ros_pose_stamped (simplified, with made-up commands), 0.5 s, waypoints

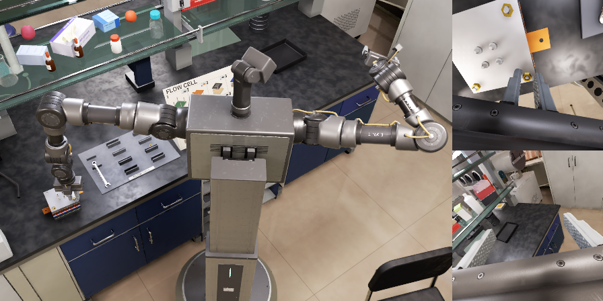R 404 -541 644, 93 -22 -29, -28 -94 -18, 110. L 58 681 90, 0 0 -100, 9 -100 0, 20. Base. Camera -1045 56 1710, 65 -1 -76, 3 -100 3
right_pose: {position: {x: 0.4043, y: -0.5406, z: 0.6436}, orientation: {x: 0.785, y: -0.167, z: 0.596, w: 0.015}}
right_gripper: {position: 0.1100}
left_pose: {position: {x: 0.0576, y: 0.6807, z: 0.0903}, orientation: {x: 0.999, y: 0.046, z: 0.001, w: 0.000}}
left_gripper: {position: 0.0205}
base: {forward: 0.0000, left: 0.0000, turn_left: 0.000}

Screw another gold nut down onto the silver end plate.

right_pose: {position: {x: 0.4042, y: -0.5403, z: 0.6437}, orientation: {x: 0.785, y: -0.167, z: 0.596, w: 0.015}}
left_pose: {position: {x: 0.0567, y: 0.6809, z: 0.0898}, orientation: {x: 0.806, y: 0.592, z: 0.001, w: 0.000}}
